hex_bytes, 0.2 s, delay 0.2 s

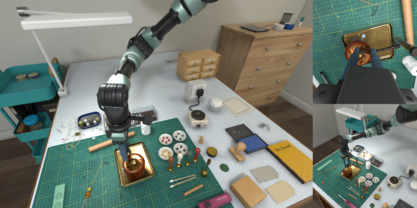R -103 459 306, 0 100 0, -3 0 100, 26. Camera 554, 0 62 78, 100 0 0

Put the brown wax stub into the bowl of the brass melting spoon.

78E7B98097FA8018DCCCC
